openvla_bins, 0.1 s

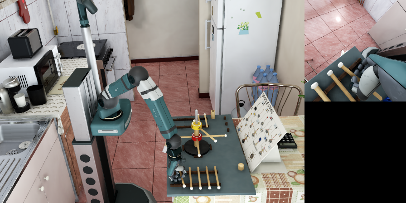R 158 398 1594, 66 62 41, -74 62 26, 0, tips 18 37 105, 19 55 107, 6 43 70. Base. Camera 1192, -8 -87 -50

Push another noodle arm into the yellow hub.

127 124 132 124 103 112 0 128 128 128 128 128 128 128 128 127 128 128 128
